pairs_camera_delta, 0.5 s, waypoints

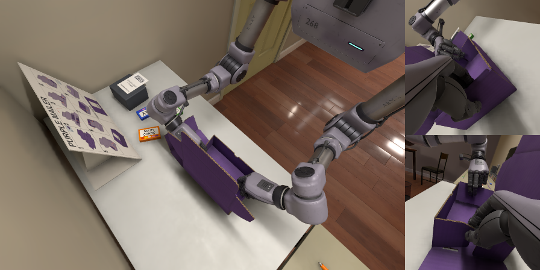R 1 55 776, 42 51 75, 51 56 -66, 0, tips 15 40 124, 21 53 126, 5 54 125, -12 43 56, -28 40 50. L 150 189 702, -31 51 80, 64 74 -22, 15, tips 14 -31 123, 22 -62 124, 5 -60 124, -12 -42 57, -28 -40 52. Base. Camera 746, 4 -52 -85

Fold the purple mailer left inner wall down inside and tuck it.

R: position x=+1 y=+1 z=+5 rotation rx=+0.7 ry=+0.6 rz=-0.3 thumb thumb_x=+1 thumb_y=+9 thumb_z=-3 index index_x=+0 index_y=-5 index_z=-2 middle middle_x=+0 middle_y=-6 middle_z=-3 ring ring_x=+0 ring_y=+0 ring_z=+0 little little_x=+0 little_y=-1 little_z=+1 | L: position x=+2 y=+3 z=+0 rotation rx=+2.6 ry=-1.9 rz=+1.8 grip=-15 thumb thumb_x=+3 thumb_y=-24 thumb_z=-9 index index_x=-1 index_y=+13 index_z=-4 middle middle_x=+0 middle_y=+10 middle_z=-5 ring ring_x=+0 ring_y=-1 ring_z=-1 little little_x=+0 little_y=-1 little_z=-1 | base forward=+0 left=+0 turn_left=+0.0
